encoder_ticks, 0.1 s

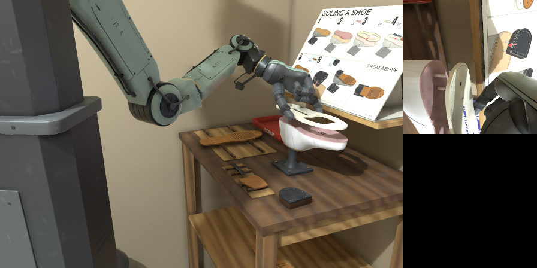R joints 33 23 88 -55 -89 0, 437 -468 975, -67 -36 -65, 47 -88 -1, 49, tips 19 10 149, 19 103 150, 8 54 76, -14 51 68. Torso joints 693. Camera -494 -342 1236, 93 16 -33, 16 -99 -3
2420,2311,3055,1417,1037,2053,49,19,10,149,19,103,150,8,54,76,-14,51,68,693

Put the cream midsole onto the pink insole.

2425,2314,3038,1426,1058,2068,34,20,33,147,21,80,148,8,53,76,-14,50,68,693
